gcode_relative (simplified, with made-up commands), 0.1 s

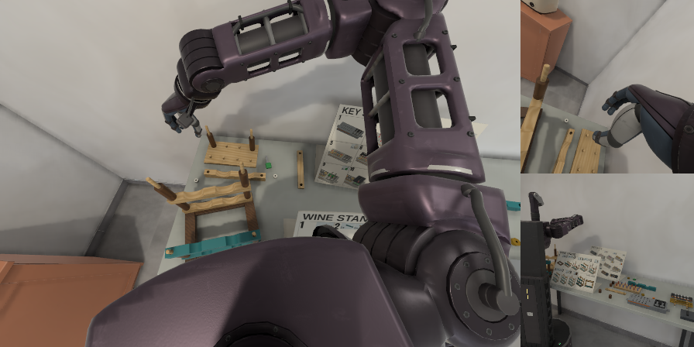R 432 89 319, 0 1 -100, 58 81 1, 37, tips 12 14 104, 20 64 105, 5 64 105, -8 34 55, -18 33 50. Base. Camera 113 -16 648, 44 -10 -89, -23 -97 0

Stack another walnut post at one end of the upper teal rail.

G91 G1 X11.8 Y-16.9 Z-8.4 A-0.1 B0.1 C0.3 S37.4
